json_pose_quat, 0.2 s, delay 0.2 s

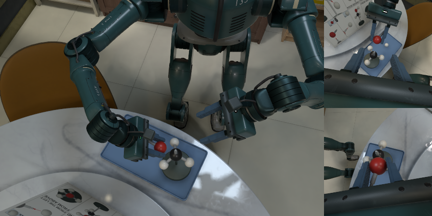R 543 -143 224, -8 60 -79, 99 12 -1, 36. L 519 -27 345, 14 -73 -67, -98 -18 -1, 60. Base. Camera 787 -62 967, -45 -11 -89, -12 99 -6
{"right": {"position": [0.543, -0.143, 0.224], "rotation": [0.243, -0.628, -0.709, -0.210], "gripper": 0.036}, "left": {"position": [0.519, -0.027, 0.345], "rotation": [0.258, 0.702, -0.585, 0.314], "gripper": 0.060}, "base": [0.000, 0.000, 0.000]}

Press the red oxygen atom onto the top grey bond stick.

{"right": {"position": [0.539, -0.127, 0.219], "rotation": [0.244, -0.622, -0.714, -0.208], "gripper": 0.000}}
